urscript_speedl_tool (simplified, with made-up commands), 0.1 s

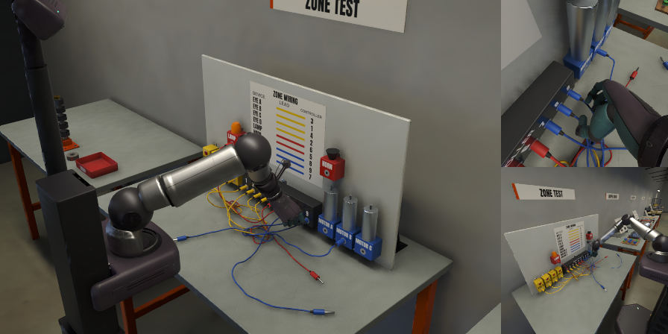R 122 1001 1589, 7 87 50, 73 29 -61, 15, tips 16 26 106, 17 68 108, 6 43 68, -10 42 60, -22 40 54. Base. Camera 1077, -1 45 89, 100 2 0

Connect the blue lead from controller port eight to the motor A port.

speedl(in_tool([-0.063, -0.142, -0.018, 0.35, -0.31, -1.00]), a=5)
rq_move(218)
set_thumb([0.000, 0.000, 0.000])
set_index([0.000, 0.000, 0.000])
set_middle([0.000, 0.000, 0.000])
set_ring([0.000, 0.006, 0.018])
set_little([0.002, 0.012, 0.025])
set_base([0.000, 0.000, 0.00])
